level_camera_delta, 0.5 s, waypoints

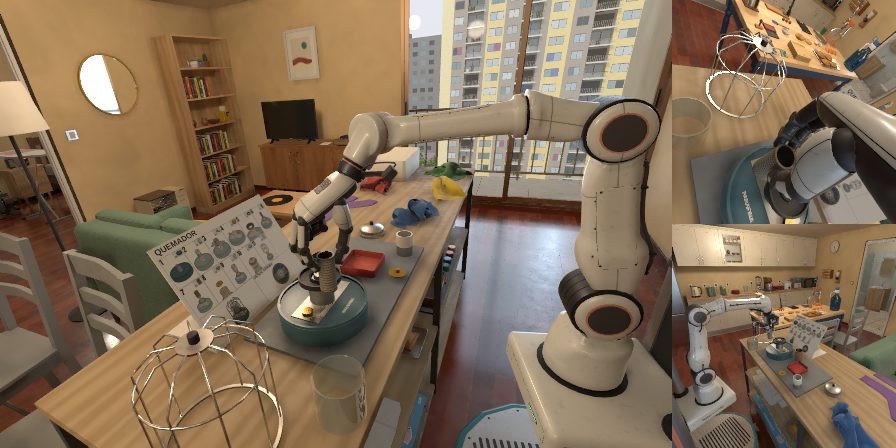R -55 373 658, 0 100 1, -96 0 -28, 32, tips 21 38 176, 33 92 178, 8 91 178, -14 59 80, -31 59 73. Camera 1426, -3 40 92, 100 8 0

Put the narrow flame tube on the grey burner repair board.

R526597427500500500485t501512497i499495499m500495498r500502499l501500500
